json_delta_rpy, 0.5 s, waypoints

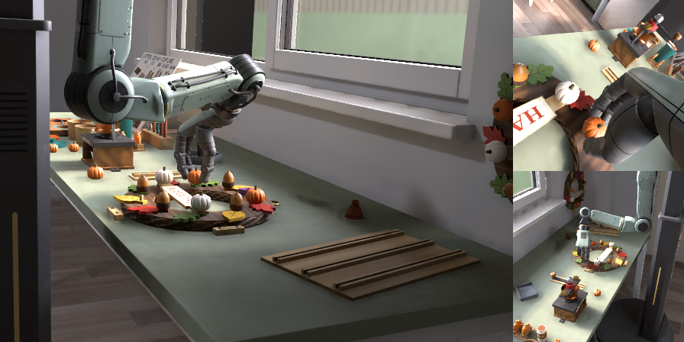R 312 191 54, 1 0 -100, -33 94 0, 30, tips 19 28 149, 31 77 150, 8 78 150, -13 52 68. Base. Camera -261 -1231 380, 45 87 -20, 89 -45 5

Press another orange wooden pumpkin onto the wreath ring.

{"arm": {"position": {"x": 0.0, "y": 0.4, "z": -16.4}, "rotation": {"roll": -0.1, "pitch": 0.0, "yaw": 0.0}, "grip": 0.12, "thumb": {"thumb_x": 4.4, "thumb_y": 39.6, "thumb_z": -13.9}, "index": {"index_x": -2.7, "index_y": -18.8, "index_z": -6.7}, "middle": {"middle_x": -1.3, "middle_y": -18.9, "middle_z": -8.8}, "ring": {"ring_x": 0.0, "ring_y": -0.6, "ring_z": -0.5}}, "base": {"forward": 0.2, "left": 0.0, "turn_left": 0.0}}
